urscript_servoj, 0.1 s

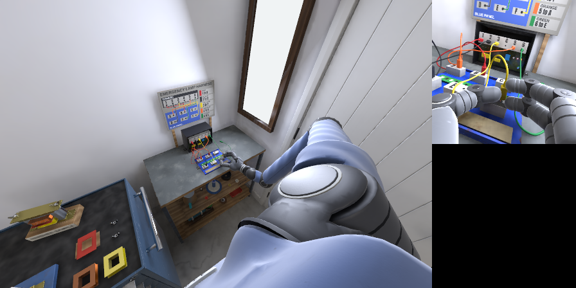R joints 41 73 -113 97 69 -11 152, 658 -602 846, 99 6 -9, 8 -99 15, 5, tips 0 -16 158, 15 11 160, -15 12 160. Torso joints 820. Base. Head -41 41. Camera 116 -65 1643, 56 -49 -66, -66 -75 0
servoj([0.7150, 1.2762, -1.9774, 1.6864, 1.2008, -0.1921, 2.6603])
rq_move(247)
set_thumb([0.000, -0.016, 0.158])
set_index([0.015, 0.011, 0.160])
set_middle([-0.015, 0.012, 0.160])
set_torso([0.820])
set_base([0.000, 0.000, 0.0000])
set_head([-0.7183, 0.7215])

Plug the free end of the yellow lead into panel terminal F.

servoj([0.7165, 1.2797, -1.9761, 1.6903, 1.1968, -0.1915, 2.6599])
rq_move(253)
set_thumb([0.000, -0.014, 0.157])
set_index([0.015, 0.010, 0.159])
set_middle([-0.015, 0.010, 0.159])
set_base([0.000, 0.000, -0.0002])
